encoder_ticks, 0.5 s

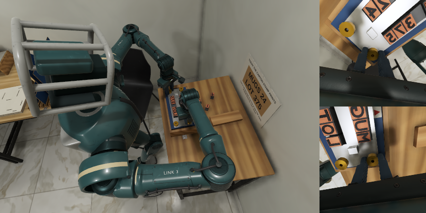R joints 93 14 -100 105 -90 81 2, 373 10 89, 0 0 -100, 100 -2 0, 23. L joints 81 64 -88 133 83 -88 9, 326 224 89, 0 -1 -100, -86 -51 1, 23. Torso joints 378. Base. Camera 246 -364 856, 0 55 -84, 97 -22 -14
3105,2210,914,3244,1027,2965,2066,23,2968,2780,1046,3564,2994,1051,2154,23,378,0,0,2048

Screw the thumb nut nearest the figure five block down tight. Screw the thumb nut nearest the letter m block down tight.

3104,2210,915,3244,1025,2961,2844,15,3001,2786,1009,3559,3004,1061,1368,15,378,0,0,2048
